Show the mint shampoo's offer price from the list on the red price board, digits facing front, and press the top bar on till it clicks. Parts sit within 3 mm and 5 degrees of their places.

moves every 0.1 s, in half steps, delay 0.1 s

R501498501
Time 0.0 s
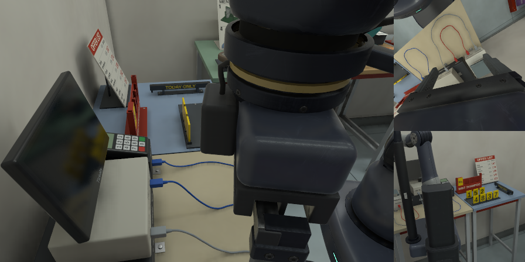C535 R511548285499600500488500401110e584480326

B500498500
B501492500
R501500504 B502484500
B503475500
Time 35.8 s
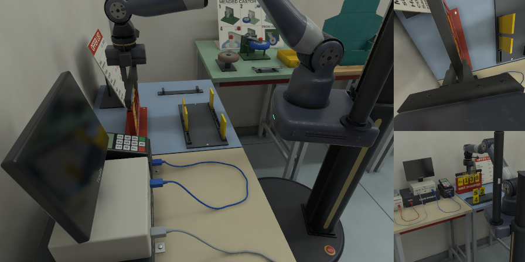C535 R448592440500600500599500516017e529514452

R501508501
R504508502
R504508502
R503508500
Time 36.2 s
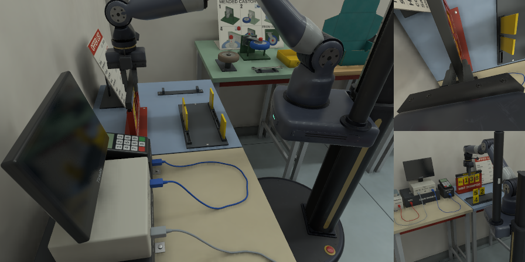C535 R447595440500600500599500516017e528515452

R501508501
R503508503
R504510502
R504514502
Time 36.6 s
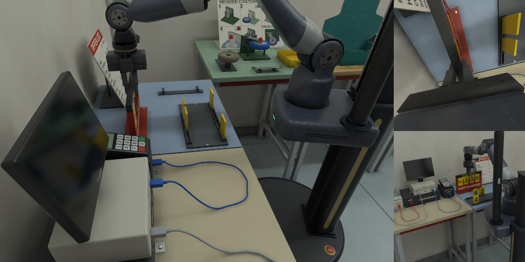C535 R447596440499600501599500516017e528515452

R504518502
R504524502
R504528502
R504530502
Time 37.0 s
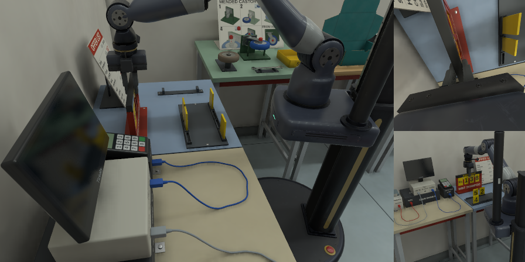C535 R447596440499600500599501516018e528515452

R504532502
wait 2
R504522502
R504512502
R504502502
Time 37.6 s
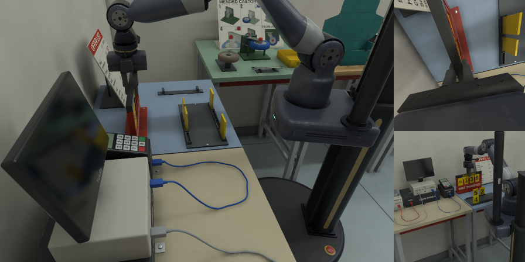C535 R447596440499600500599501516017e528515452

R504492502
R504490502
hold
hold
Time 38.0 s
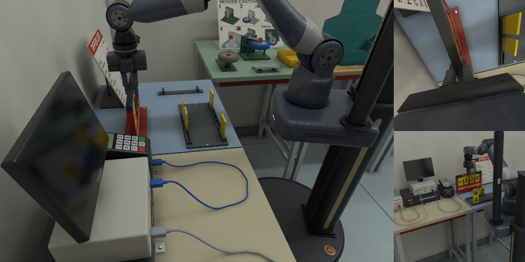C535 R447596440500600500599500516017e528515452

R504494502
R504496502499500499515
hold
hold
hold
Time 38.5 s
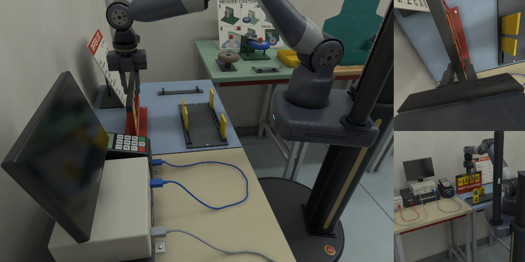C535 R448596440500600500599500516032e528514452

R501500501500500500538
R501488501
R501474501
R504450502
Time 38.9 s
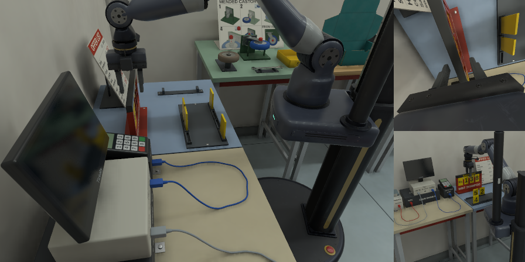C535 R447593440500600500599500516059e529514452

R513432505
R538430508
R566444512
R586460516
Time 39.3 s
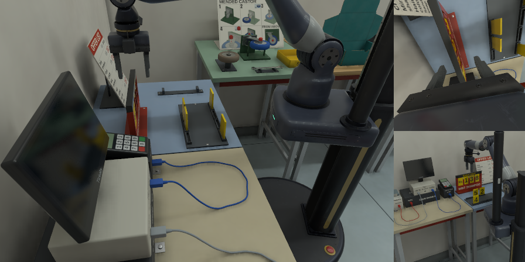C535 R455580441500600500599500516070e537504454

R591474516
R589480516
R579482514
R558486512
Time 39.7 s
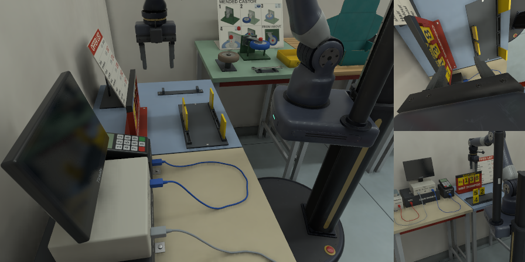C535 R474575444499600500599501516070e554491456

R535492508
R518496505
hold
hold
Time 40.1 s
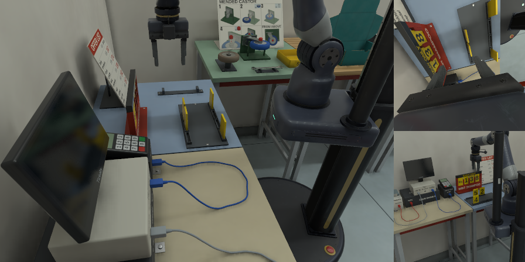C535 R479574445500600500599500516070e558489457

hold
hold
hold
hold
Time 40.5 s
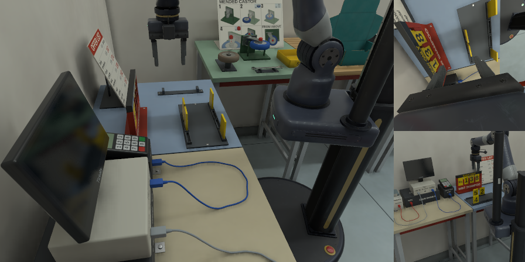C535 R479574445500600500599500516070e558489457

hold
hold
hold
hold
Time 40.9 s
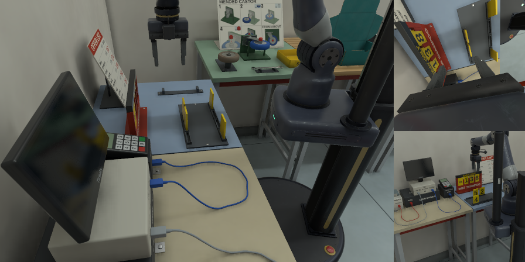C535 R479574445500600500599500516070e558489457

done
